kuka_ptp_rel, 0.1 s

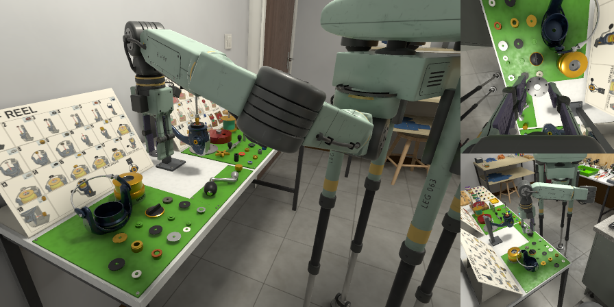R joints -22 108 75 99 70 101 72, 638 -250 174, 0 0 -100, 44 -90 0, 41. Torso joints 604. Base. Camera 791 367 431, -46 -79 -41, -87 50 1

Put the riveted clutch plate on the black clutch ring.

PTP_REL {A1 1.02, A2 2.62, A3 -0.58, A4 -0.49, A5 -2.46, A6 0.17, A7 -8.57}
GRIP(34.9)
